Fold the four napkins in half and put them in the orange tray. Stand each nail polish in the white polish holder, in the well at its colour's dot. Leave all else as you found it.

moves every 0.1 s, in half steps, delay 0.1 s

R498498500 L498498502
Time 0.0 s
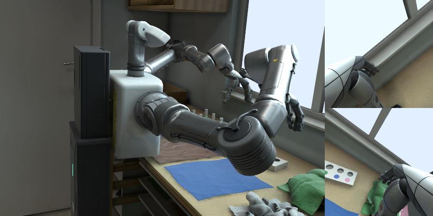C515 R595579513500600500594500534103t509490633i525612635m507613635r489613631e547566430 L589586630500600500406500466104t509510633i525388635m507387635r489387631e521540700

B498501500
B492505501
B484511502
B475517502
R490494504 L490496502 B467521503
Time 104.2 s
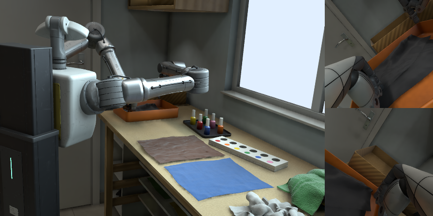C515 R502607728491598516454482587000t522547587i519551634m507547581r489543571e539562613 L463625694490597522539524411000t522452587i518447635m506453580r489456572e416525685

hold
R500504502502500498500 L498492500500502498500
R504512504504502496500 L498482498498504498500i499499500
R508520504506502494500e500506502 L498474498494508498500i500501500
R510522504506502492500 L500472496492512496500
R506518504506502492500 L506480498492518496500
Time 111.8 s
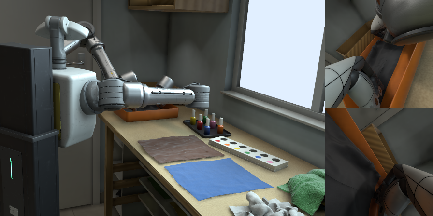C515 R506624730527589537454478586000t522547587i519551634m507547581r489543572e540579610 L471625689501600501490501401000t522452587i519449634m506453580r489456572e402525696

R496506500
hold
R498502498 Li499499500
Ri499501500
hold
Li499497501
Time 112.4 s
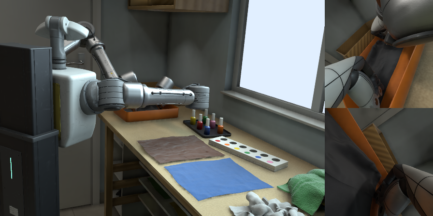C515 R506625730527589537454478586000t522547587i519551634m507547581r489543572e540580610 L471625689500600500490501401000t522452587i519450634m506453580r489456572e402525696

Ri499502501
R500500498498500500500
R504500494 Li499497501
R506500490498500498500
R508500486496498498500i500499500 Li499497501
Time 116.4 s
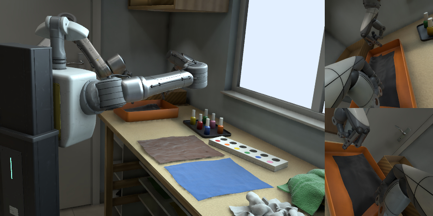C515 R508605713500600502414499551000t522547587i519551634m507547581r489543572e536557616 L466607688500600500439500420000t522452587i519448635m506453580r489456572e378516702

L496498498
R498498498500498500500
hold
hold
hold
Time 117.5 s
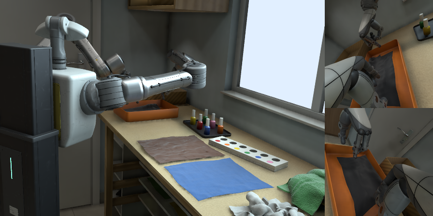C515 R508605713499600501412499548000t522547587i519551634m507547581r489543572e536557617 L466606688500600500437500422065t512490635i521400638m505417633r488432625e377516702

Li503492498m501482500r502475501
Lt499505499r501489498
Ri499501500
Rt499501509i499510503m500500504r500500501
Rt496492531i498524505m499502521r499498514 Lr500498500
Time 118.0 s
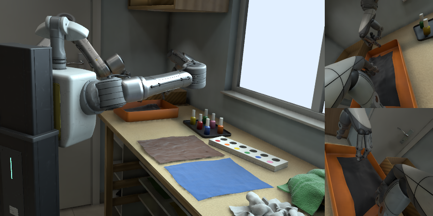C515 R508605713499600501412499548000t522547587i519551634m507547581r489543572e536557617 L466606688500600500437500422104t509510633i525388635m507387635r488388631e377516702

Rt490467545i501547503m498524544r498508540
Rt488448537i504550499m500557548r498548557
Rt491453517i507536496m499560532r498567544
Rt495471501i506519496m502542510r499559519
Rt498488497m501518500r502529501
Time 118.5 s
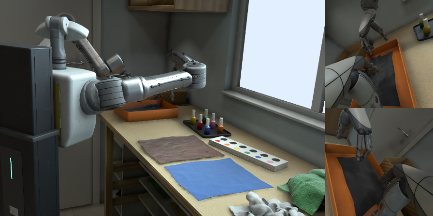C515 R508605713499600501412499548095t509495634i524607636m505607636r487602633e536557617 L466606688500600500437500422104t509510633i525388635m507387635r488386631e377516702

Rr502511498
Rt500499500i500502500m500501500r502503499 Lt500499500i500501500m500501500r500501500
R498498498500496500500 L498498500500502498500
R498498498500490500500t500503501i500499500m500498500r500498500 L498498500500506498500t500497501i500502501m500502500r500502500
R498498498500484500500t500504501i500498501m500499500r500497500 L498500500500508500500t500496501i500502501m500501500r500503500
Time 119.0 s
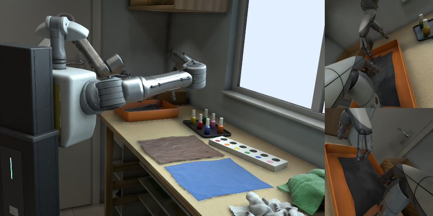C515 R508605713499600501411499545103t509491633i525611635m506611635r489612631e536558617 L466606688500600500436500423104t509509633i525389635m507388635r488388631e376516702

R498498496500478500500t500508501i500496501m500498500r500495500e484502524 L498500500500510500500t500492502i500505501m500502500r500506500e494500502
R498498494500474498500t500503500i500496500m500497500r500498500 L500498498500512500500t501497500i500504500m500502500r500502500e492502504
R496498494500472498500t501503500i500496500m500495500r500496500 L500498498500514500500t500497500m500505500r500504500
R496500496500470500500t500502499i500497499m500495500r500496500 L500500500500514500500t500499499i500502499m500505500r500504500
R496502496498470500500i500496500m500495500r500495500 L500500502500514500500t500498500i500504500m500505500r500505500
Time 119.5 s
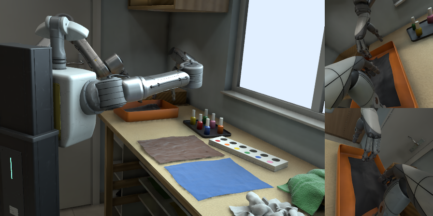C515 R508605712499600501403499524091t510498634i525605636m506606635r489606631e532558623 L466607688500600500428500431092t510502634i525394636m507393635r488394631e374517703

R496502494498470500500t501503500i500496500m500495500r500495500 L500500502500514500500t500498500i500505500m500505500r500505500
R494500492500470500500t501505500i500495500m500495500r500495500 L502500500500514500500t501497500i500505500m500505500r500505500
R494500492500472500500t501505500m500495500r500495500 L502500500500514498500i500504500m500505500r500505500
R496502494500472498500t501505500i500496500m500495500r500495500 L504502500500514498500t501496500i500505500m500505500r500505500
R494502494500470498500t501505500i500495500m500495500r500495500 L504502502500512500500i500505500m500505500r500505500
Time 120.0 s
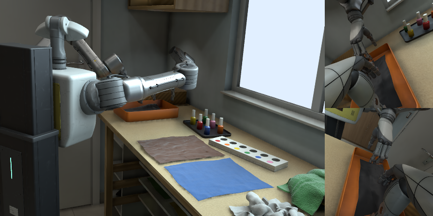C515 R507606711499600501400499498078t511504634i524598635m506599635r489598631e527560629 L467607688500600500420500440081t511498634i524402635m507401635r489402631e372519705

R494504492500470498500t501505500m500495500r500495500 L504502502500514500500t501496500i500505500m500505500r500505500
R494504490498470500500t501505500i500495500m500495500r500495500 L504504500500514500500t501493500i500505500m500505500r500505500
R494506490498472500500t501505500i500495500m500495500r500495500e472502530 L504504500500514500500t501496500i500505500m500505500r500505500
R492506492500470500500t501505500i500495500m500495500r500495500e472502526 L504504502500514500500t501497500i500505500m500505500r500505500
R494506492500472498500t501505500i500495500m500495500r500495500e472500526 L506504502500514500500t501497500i500505500m500505500r500505500
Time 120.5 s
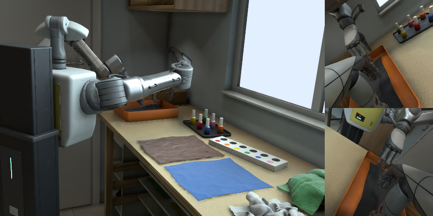C515 R506608709499600500404499471063t512512634i524591635m506591635r489590631e522561635 L469608689500600500413500451067t512492634i524410635m506408635r489409631e371520707

R494508492500476498500t500501500i500499500m501500500 L506508500500510498500m500505500
R494510492500480500500t500506500i500497500m500498500 L504510500500508498500t501496500
R494516492500486500500t500499500i501500500m501500500 L504514500t501496500e508512506
R494522494500492500500t500505500i500497500m500498500 L504518500t500501500
R496516496t500499500i500499500m500498500 L502514500t500496500i500503500m500502500
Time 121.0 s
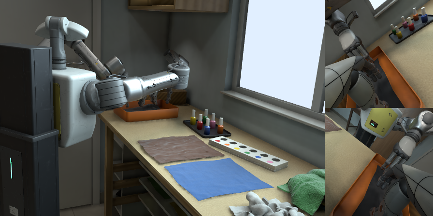C515 R505612708499600500410499456056t513515634i525588635m507588635r489587631e520563637 L471612689500600500410500456058t512487634i524413635m506413635r489413631e372523708

Ri500499500 Lt500499500i501500500m500500499
Lt500496500i500501500m500501500
Lt500499500i500499500m500499500
R498498496
hold
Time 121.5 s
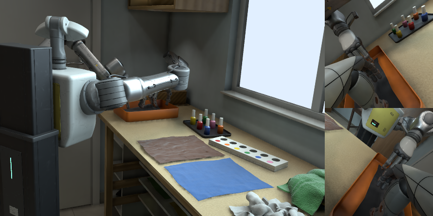C515 R505613708499600500410499456055t513515634i525587635m507587635r489587631e520563637 L471613690501600500410501456055t513485634i525414635m506414635r489413631e372524708

R498500498 L498500498
R498504498 L498504498
R498510498 L498508498
R498512496 L500512498
R498510498 L500512498
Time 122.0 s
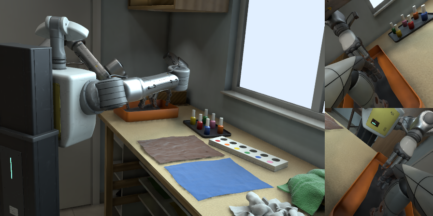C515 R505615708499600500410499456055t513515634i525587636m507587635r489587631e520565637 L471615690501600500410501456055t513485634i525414635m506413635r489413631e372526709

R500508498 L500510500
R498510498 L498510500
R498510496 L498510498
R498510496 L498512498498500502500
R500510498 L498510498
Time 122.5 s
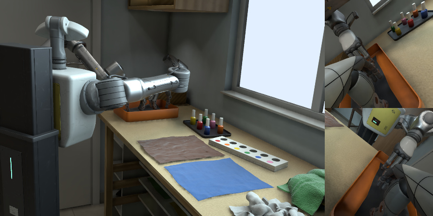C515 R505617708499600500410499456055t513515634i525587635m507587635r489587631e520566637 L470618690500600500410500456055t513485634i525414635m506413635r489413631e373528710

R498510498 L500510498500500500500
R498510498 L500510498
R498510496500500498500 L498510498
R498510496 L498510498
R498510498 L498512498
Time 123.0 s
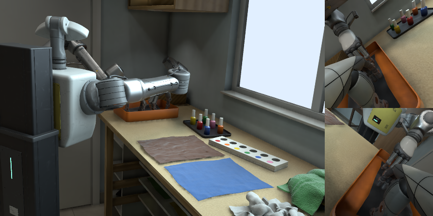C515 R505621708500600500410500456055t513515634i525587635m507587635r489587631e520568637 L470621690500600500410500456055t513485634i525414635m506413635r489413631e374531711

R500510498 L500512498
R500510498 L500510498
R498510498 L498510498
R498510498 L498510498
R498506498 L498508498
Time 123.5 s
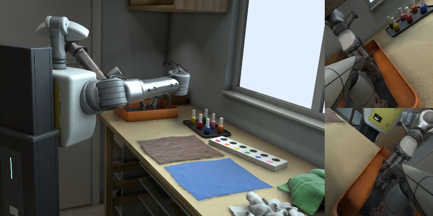C515 R505623708500600500410500456055t513515634i525587635m507587635r489587631e520570637 L471624690500600500410500456055t513485634i525414635m506413635r489413631e374533712

R498502496
hold
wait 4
R498500498 L498500500
L498502500
R498502498
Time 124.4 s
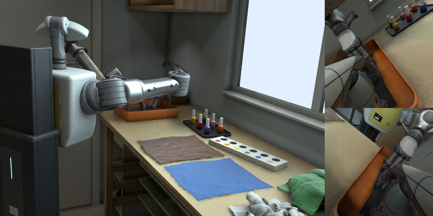C515 R505624708500600500410500456055t513515634i525586635m507587635r489587631e520570637 L470625690500600500410500456055t513485634i525414635m506414635r489413631e374535712

L500502498
R500502498
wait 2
R498504498 L498504498i501499500
hold
Rm500501500
Ri500501500 L500502500i500499500
Rt500502500i500498500m500498500r500498500 Lt500498500i500502500m500502500r500502500
R498502498t501505500i500495500m500495500r500495500 L502504500t501495500i500505500m500505500r500505500
R496502496 L502504500
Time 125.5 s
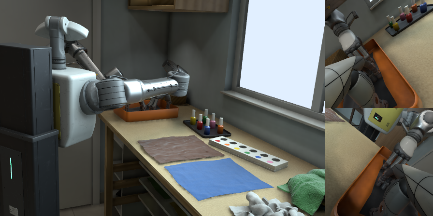C515 R505625708500600500410500456055t513515634i525586635m507586635r489587631e520571637 L471625690500600500410500456055t513485634i525414635m507414635r489413631e374535712

R494502496t501504500i500495500m500495500r500495500 L504504500t501495500i500505500m500505500r500505500
R494504496t501504500i500495500m500496500r500495500 L504504502t501496500i500505500m500505500r500505500
R494504496i500495500m500496500r500495500 L504502502t501496500i500505500m500505500r500505500
R494502496t501503500i500495500m500496500r500495500 L504504500t501496500i500505500m500505500r500505500
R494502496t501503500i500495500m500496500r500495500 L504504500t501496500i500505500m500505500r500505500
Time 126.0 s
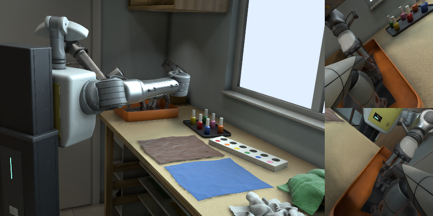C515 R503625707500600500410500456042t514521634i525581635m507579635r489579631e521571636 L472625690500600500410500456043t514480634i525419635m506421635r489421631e375535712

R496504496t501504500i500495500m500496500r500495500 L504504500t501496500i500505500m500504500r500505500
R496504496i500495500m500496500r500495500 L504504500t501495500i500506500m500505500r500505500
R494504496t501504500i500495500m500496500r500495500 L504504500t501495500i500506500m500505500r500505500
R494504496i500495500m500496500r500495500 L504504500t501495500i500506500r500505500
R494504496t501503500i500495500m500496500r500495500 L504504500t501495500i500507500m500505500r500505500
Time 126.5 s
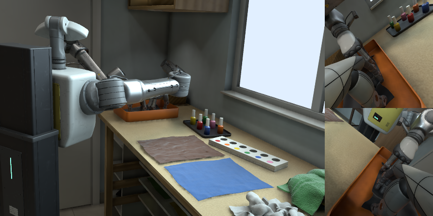C515 R502625707500600500410500456032t514525634i525575635m506573635r489571631e521571636 L473625691500600500410500456031t514475634i525425636m506429635r489429631e376535712

R496504496t501503500i500495500m500496500r500495500 L504506500t501495500i500507499m500505500r500505500
R496504496t501504500i500495500m500496500r500495500 L504506500t501495500i500507499r500505500
R494504496i500495500m500496500r499495500 L504504500t501495500i500507499m500505500r500505500
R494504496t501504500i500495500m500496500r499495500 L504504500t501495500m500505500r500505500
R496504496t501504500i500495500m500496500r500495500 L504504500t501495500i499506500m500505500r500505500
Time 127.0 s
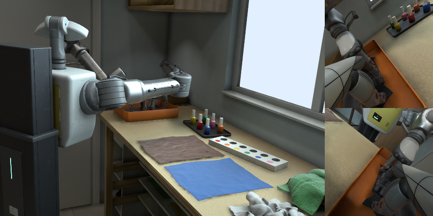C515 R501625706500600500410500456020t515530634i525568635m506566635r489562631e522571635 L475624692500600500410500456017t516467634i526433636m506436635r489437631e377535712

R496504496i500495500m500496500r500495500 L502504500t501495500i499506500m500505500r500505500
R496504496t501504501i500494500m500495501r500495500 L504506500t501495500i499506500m500505500r500505500
R496502496i500494499m500495500r500495500 L502506502t501495500i500507499m500505500r500505500
Rt501504500i500494500m500495500r500495500 L500506500t501495500i500507499m500505500r500505500
R500504498t501506500i499494500m500494500r500496500 Lt501495500i500507499m500505500r500505500
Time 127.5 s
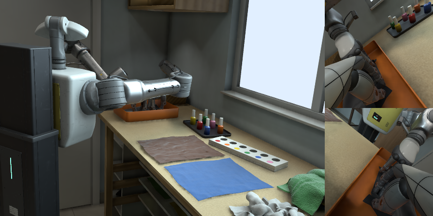C515 R499624705500600500410500456008t516536635i525562635m506559636r488555632e523571634 L476625692500600500410500456002t517460634i525440636m506444635r489445632e378535712

Rt501506500i499495500m500495500 Lt501495500i500506500m500505500
Rt501505500i499493499m500494500 Lt501494500i500506499m500501500
Rt501506500i500493499 Lt501496499i499503499m500502499
Rt501507499i500493498m500498499 Lt501489497i498506498m500505498
Rt501508498i499496498m500496498 Lt502484494i497509497m499507497
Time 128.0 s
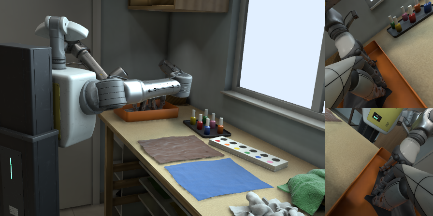C515 R499624705500600500410500456000t517539636i526556636m507554637r488552631e523571634 L476624692500600500410500456000t517459635i526444636m507445636r489449632e378535712

Rt502514495i498493497m499493497 Lt502481493i498510496m499508497
Rt502520493i497491496m499491496 Lt502481493
Rt502520493 Lt502482494
Rt502521494 Lt502482494
Rt502521494 Lt502482494
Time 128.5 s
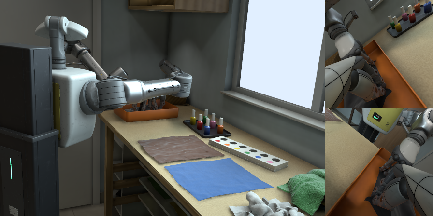C515 R499624705500600500410500456000t517539636i525553635m507555637r488552631e523571634 L476624692500600500410500456000t517458635i526446636m506446636r489449632e378535712

R500504498t502520494 Lt502482494
R500500500t502520493 L498500500t502482494
R500494500t502520493 L498494500t502482494
R498484500t502520493 L498486500t502482494
R498474500t502520493 L496476500t502482494
R498468500t502520493 L496468500t502483494
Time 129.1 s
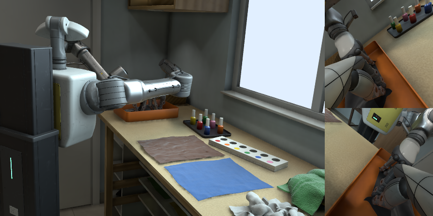C515 R499623706500600500410500456000t517540636i525553635m507555637r488552631e523571634 L476623692500600500410500456000t517458635i526445636m506446637r489449632e378534711

R498466500t502520493 L496466502t502483494
R498468500t502520493 L498466502t502483494
R498468500t502520493i498491497 L498468500t502483494
R498468500t502520493 L498468500t502483494
R498468500t502520493 L498468502t502483494e498472486
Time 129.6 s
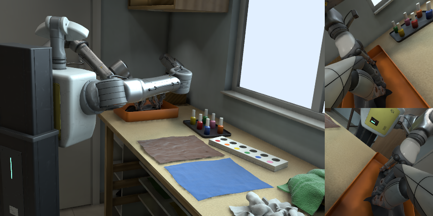C515 R499615706500600500410500456000t517540636i525554636m507554637r488552631e522567635 L475615693500600500410500456000t517458635i526445636m506446637r489449632e375528709

R498472500t502520493 L496472502t502483494e498474488
R498478500t502520493 L496478500t502483494e498482492
R498484500t502520493 L498484500t502483494e500490494
R498488500t502520493 L498488500500500502500t502483494e502496496
Rt502520493 Lt502483494e502500500
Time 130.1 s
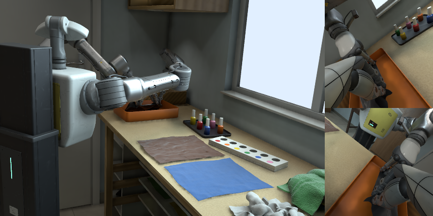C515 R499609707500600500410500456000t517540635i525554636m507554637r488552631e521563636 L475609694500600500410499456000t517458635i526445636m506446637r489449632e373522707

Rt502520493 Lt502483494
Rt502520493 Lt502483494
Rt502520493 Lt502483494
Rt502520493 Lt502483494
Rt502520493 Lt502483494
R500498496t502520493 L500500496t502483494
Rt502520493 Lt502483494
Rt502520493 Lt502483494
